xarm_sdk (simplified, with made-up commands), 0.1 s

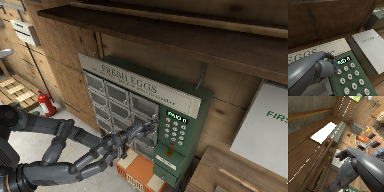R 514 -94 1622, 59 79 15, 80 -59 -7, 96, tips 17 -13 122, 29 106 124, 6 107 125, -18 107 121. L 717 197 1249, 83 19 -53, -45 -33 -83, 0, tips 35 -77 95, 30 -110 120, 6 -40 65, -13 -38 60. Camera 605 -357 1930, 10 77 -63, 99 -15 -2
right.set_servo_cartesian([513.6, -94.1, 1621.6, -25.3, -80.3, -101.4])
right.set_gripper_position(850)
right.move_thumb(16.8, -12.7, 121.9)
right.move_index(29.1, 105.9, 123.5)
right.move_middle(5.6, 107.0, 124.6)
right.move_ring(-18.0, 106.8, 121.1)
left.set_servo_cartesian([717.5, 197.2, 1249.4, -122.4, -10.9, -70.3])
left.set_gripper_position(0)
left.move_thumb(35.3, -76.9, 94.8)
left.move_index(29.6, -110.3, 120.2)
left.move_middle(5.6, -40.0, 64.5)
left.move_ring(-13.0, -37.6, 59.7)

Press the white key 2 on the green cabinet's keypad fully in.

right.set_servo_cartesian([513.5, -94.2, 1621.8, -25.1, -80.3, -101.5])
left.set_servo_cartesian([745.0, 189.3, 1213.3, -124.2, -3.9, -69.3])
left.move_thumb(35.7, -77.3, 95.6)
left.move_index(29.2, -110.8, 120.1)
left.move_middle(5.6, -40.2, 65.1)
left.move_ring(-12.8, -37.2, 59.8)
